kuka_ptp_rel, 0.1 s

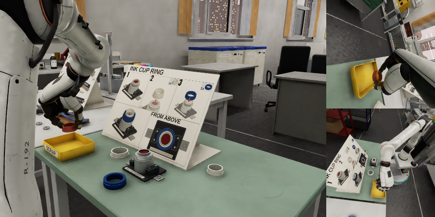R joints -33 15 91 26 59 -124, 546 444 96, 40 15 -90, -37 93 -1, 21, tips 22 36 176, 22 94 178, 9 64 90, -15 61 79, -31 59 72. Torso joints 296. Camera -11 -232 371, 84 48 -26, 50 -87 1

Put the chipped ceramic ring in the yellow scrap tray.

PTP_REL {A1 -0.26, A2 0.63, A3 0.68, A4 1.13, A5 -1.32, A6 -0.58}
GRIP(6.1)
